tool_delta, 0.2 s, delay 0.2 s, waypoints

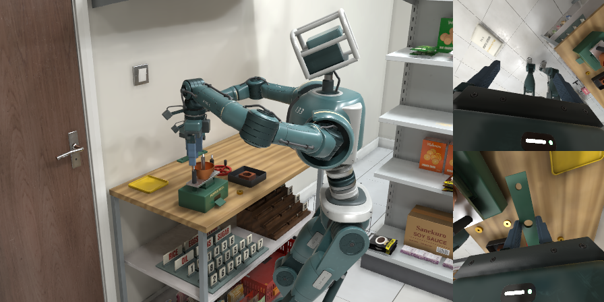R -148 759 1961, -1 100 1, -78 -1 63, 30. L -97 550 1419, 0 100 0, 11 0 99, 110. Base. Camera 904, 0 35 93, 100 0 0

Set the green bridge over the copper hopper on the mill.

R549426430501500500471 L500500501 B500500500
